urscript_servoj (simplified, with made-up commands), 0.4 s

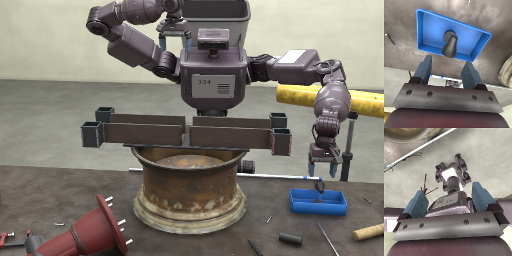R joints 154 78 -87 116 -42 99 -90, 457 -156 1311, -3 4 -100, -29 -96 -3, 94. L joints 107 66 -102 67 -70 71 -160, 781 378 934, -1 -1 -100, 1 -100 1, 64. Torso joints 161. Camera 2212 -42 1658, -93 -3 -36, -3 100 0
right: servoj([2.6806, 1.3699, -1.5175, 2.0248, -0.7289, 1.7207, -1.5758])
right: rq_move(0)
left: servoj([1.8729, 1.1524, -1.7763, 1.1779, -1.2169, 1.2434, -2.7880])
left: rq_move(81)
set_torso([0.161])

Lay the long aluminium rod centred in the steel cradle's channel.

right: servoj([2.5884, 1.5270, -1.5810, 2.1488, -0.8156, 1.6284, -1.3819])
left: servoj([1.8846, 1.2700, -1.7912, 1.3438, -1.2022, 1.2261, -2.4962])
